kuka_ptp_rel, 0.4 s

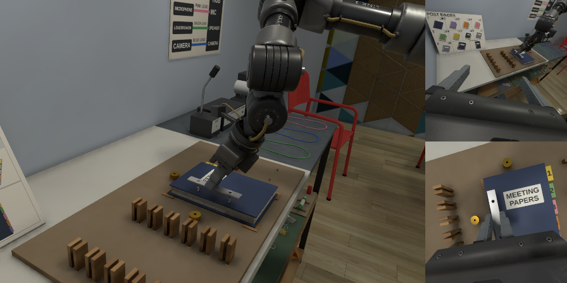R joints 101 13 -121 115 -72 -24 28, 527 -163 76, 41 -13 -90, -30 -95 1, 17. L joints -34 61 71 140 -60 26 -97, 356 377 308, 62 -70 -37, -77 -64 -7, 110. Torso joints 733. Base. Camera 448 435 419, 14 -91 -38, -98 -19 9

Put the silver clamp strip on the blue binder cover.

R: PTP_REL {A1 -1.05, A2 -0.28, A3 -0.38, A4 -0.41, A5 0.22, A6 -0.99, A7 0.05}
R: GRIP(0.0)
